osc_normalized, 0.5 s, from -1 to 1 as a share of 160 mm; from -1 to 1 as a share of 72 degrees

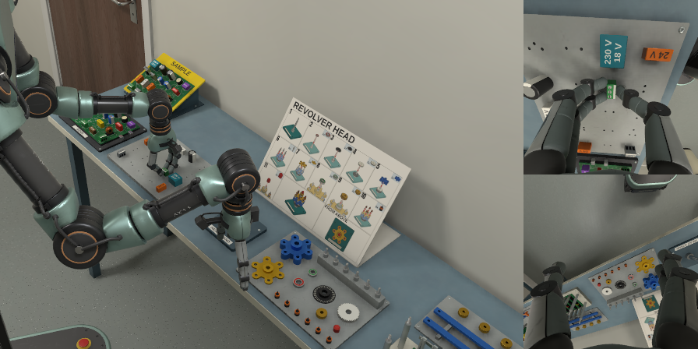R 509 -359 243, 0 0 -100, 0 100 0, 126, tips 0 -75 146, 12 74 147, -12 74 147. L 466 236 20, 4 2 -100, -90 -43 -4, 10, tips 0 15 146, 12 -13 147, -12 -12 148. Base. Camera 229 -1244 1245, 27 72 -64, 95 -30 6

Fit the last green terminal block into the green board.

[0.000, 0.000, 0.000, 0.000, 0.000, 0.000, -1.00, 0.000, 0.000, 0.000, 0.000, 0.000, 0.000, 0.000, 0.000, 0.000, -0.047, 0.081, 0.209, 0.000, 0.000, 0.000, 1.00, 0.000, -0.050, -0.021, 0.000, 0.025, -0.011, 0.000, 0.036, -0.016, 0.000, 0.000, 0.000]
